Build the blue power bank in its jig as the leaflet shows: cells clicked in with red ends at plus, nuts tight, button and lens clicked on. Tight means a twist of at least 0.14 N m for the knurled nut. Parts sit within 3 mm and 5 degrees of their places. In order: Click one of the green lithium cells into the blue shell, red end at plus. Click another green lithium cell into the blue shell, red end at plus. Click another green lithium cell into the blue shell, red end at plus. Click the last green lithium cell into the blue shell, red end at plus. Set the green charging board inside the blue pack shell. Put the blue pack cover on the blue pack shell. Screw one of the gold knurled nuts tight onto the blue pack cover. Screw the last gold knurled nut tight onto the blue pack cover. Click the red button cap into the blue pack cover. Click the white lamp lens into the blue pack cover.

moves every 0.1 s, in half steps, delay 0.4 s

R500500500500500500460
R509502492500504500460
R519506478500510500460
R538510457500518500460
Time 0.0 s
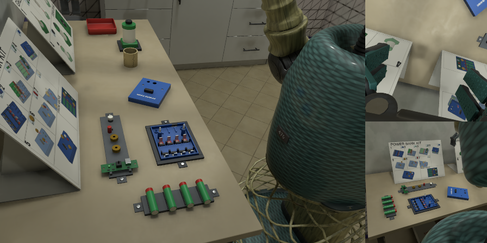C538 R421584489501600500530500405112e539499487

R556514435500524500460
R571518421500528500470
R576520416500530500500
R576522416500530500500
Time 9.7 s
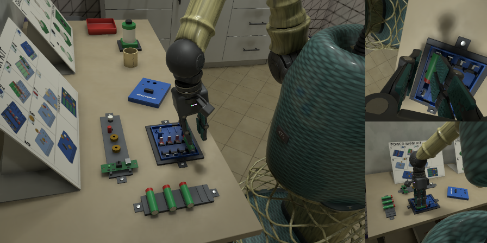C538 R521633410520598506407521470027e550494484

R490516383493502517500e518516403
R494520413494500515500
R495520446495500509500
R497512476496500505500
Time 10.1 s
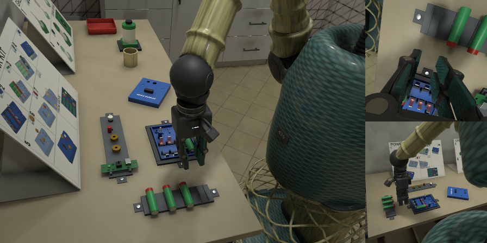C538 R518633384510599503405511470027e553495465

hold
hold
hold
R501516502
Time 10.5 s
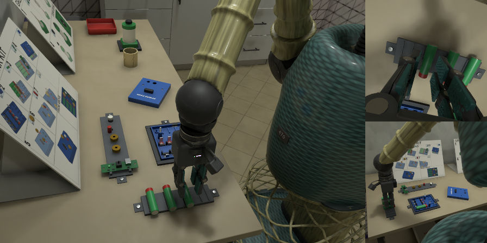C538 R517636368502600501405502470027e556498449

R501530502
R502530501
R500520500
hold
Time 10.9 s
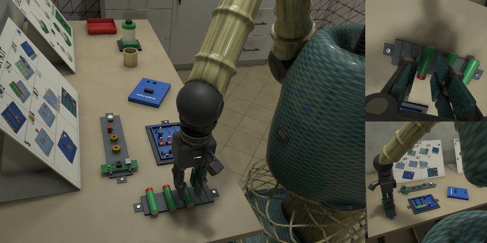C538 R516637368501600500405501470027e556498448

hold
hold
R500500500500500500473
hold
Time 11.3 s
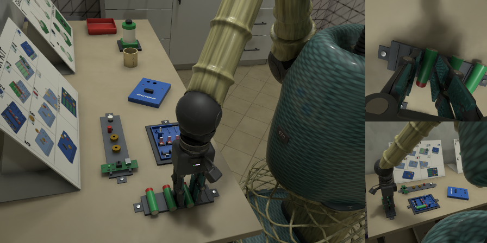C538 R517642368501600500405501470027e555500445

hold
hold
R500494500
R500480500
R500470508501500498500e501490525
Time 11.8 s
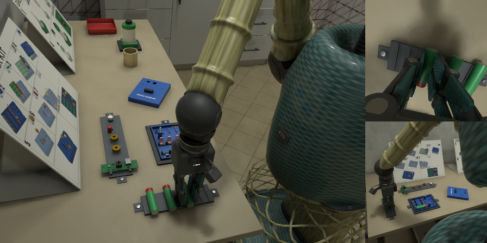C538 R517642368501600500405501470017e555500445

R498472520501500496500e492492535
R494478548503500490500e481492553
R491480581504500487500e472490575
R488482605504500485500e467488592
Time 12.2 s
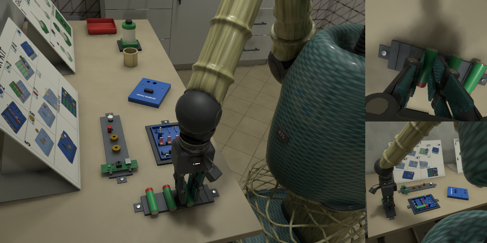C538 R516641368501600500405501470017e556499446

R485488616506500485500e466492594
R485496616507500483500e469498593
R486502615507500483500e471504585
R489510597506500485500e472508567
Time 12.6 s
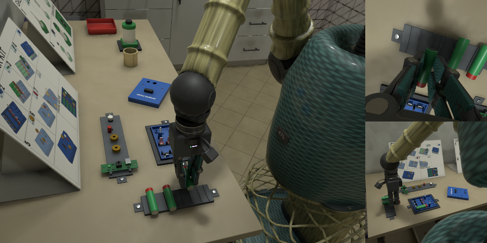C538 R515635381508600501405508470017e550496463

R494514565505498489500e474510540
R497514532506498493500e483508516
R499508512e494504500
Re501500498
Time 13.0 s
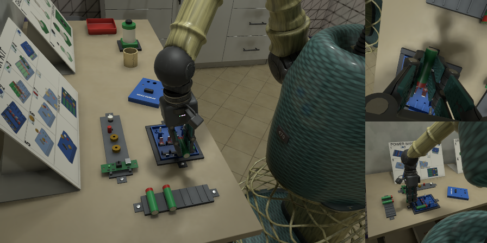C538 R513634403519598504406519470017e545496478

hold
hold
R501506498
R502512499
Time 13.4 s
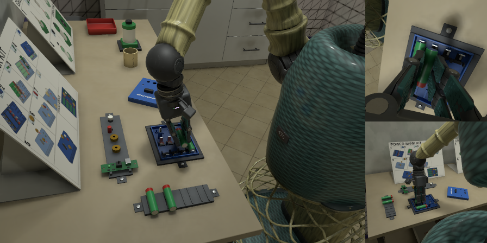C538 R512637412524597507408525471017e542498484

R502518501
R500518500
R500512500
hold
